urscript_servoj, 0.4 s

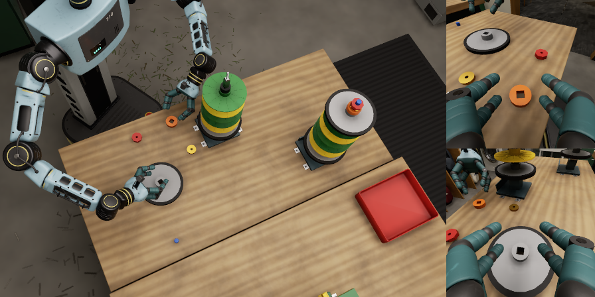R joints 40 62 -52 79 133 -65 1, 514 -247 112, 17 85 -49, 98 -20 0, 53, tips 19 -34 131, 19 35 131, -19 34 131, -19 -35 131. L joints 23 44 -49 107 97 -51 25, 394 16 66, -1 -87 -50, -100 1 0, 58, tips 19 37 131, 19 -37 131, -19 -37 131, -19 37 131. Torso joints 623. Base. Camera 868 -558 1589, -14 34 -93, 82 57 8
servoj([0.7014, 1.0853, -0.9039, 1.3843, 2.3254, -1.1274, 0.0159]) # right
rq_move(135) # right
set_thumb([0.019, -0.034, 0.131]) # right
set_index([0.019, 0.035, 0.131]) # right
set_middle([-0.019, 0.034, 0.131]) # right
set_ring([-0.019, -0.035, 0.131]) # right
servoj([0.3982, 0.7728, -0.8503, 1.8685, 1.7012, -0.8910, 0.4409]) # left
rq_move(122) # left
set_thumb([0.019, 0.037, 0.131]) # left
set_index([0.019, -0.037, 0.131]) # left
set_middle([-0.019, -0.037, 0.131]) # left
set_ring([-0.019, 0.037, 0.131]) # left
set_torso([0.623])
set_base([0.000, 0.000, 0.0000])

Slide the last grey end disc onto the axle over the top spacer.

servoj([0.6802, 1.0295, -0.9072, 1.2667, 2.3135, -1.1781, -0.0856]) # right
rq_move(134) # right
set_middle([-0.019, 0.035, 0.131]) # right
servoj([0.3980, 0.7728, -0.8501, 1.8684, 1.7020, -0.8912, 0.4398]) # left
set_index([0.019, -0.038, 0.131]) # left
set_base([0.000, 0.000, 0.0001])
